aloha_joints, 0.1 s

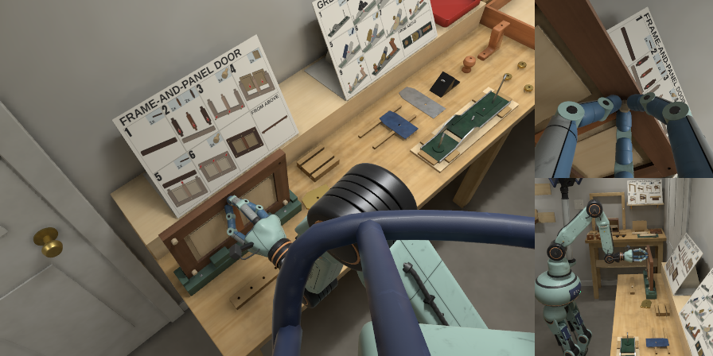R joints -27 37 134 4 -84 58, 533 253 1087, 92 38 -1, 34 -80 50, 8, tips 0 -12 146, 11 6 146, -10 5 146. Torso joints 322. Base. Camera 26 263 1890, 56 -11 -82, -32 -94 -10
[-0.468, 0.644, 2.335, 0.075, -1.459, 1.013, 0.06, 0.000, -0.012, 0.146, 0.011, 0.006, 0.146, -0.010, 0.005, 0.146, 0.322, 0.000, 0.000, 0.000]

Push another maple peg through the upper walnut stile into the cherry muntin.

[-0.469, 0.644, 2.336, 0.075, -1.459, 1.013, 0.00, 0.000, -0.009, 0.145, 0.007, 0.004, 0.144, -0.006, 0.002, 0.144, 0.322, 0.000, 0.000, 0.000]
